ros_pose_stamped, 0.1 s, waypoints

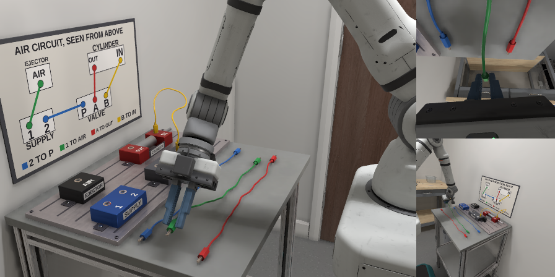R 446 234 78, -1 65 -76, -99 -11 -8, 14. Base. Camera 110 782 495, 41 -84 -37, -90 -43 -1
pose: {position: {x: 0.4463, y: 0.2343, z: 0.0781}, orientation: {x: -0.708, y: 0.615, z: 0.230, w: 0.259}}
gripper: {position: 0.0141}
base: {forward: 0.0000, left: 0.0000, turn_left: 0.000}

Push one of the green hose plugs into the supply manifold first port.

pose: {position: {x: 0.4467, y: 0.2567, z: 0.1181}, orientation: {x: -0.776, y: 0.570, z: 0.151, w: 0.224}}
gripper: {position: 0.0003}
base: {forward: 0.0002, left: 0.0000, turn_left: 0.000}
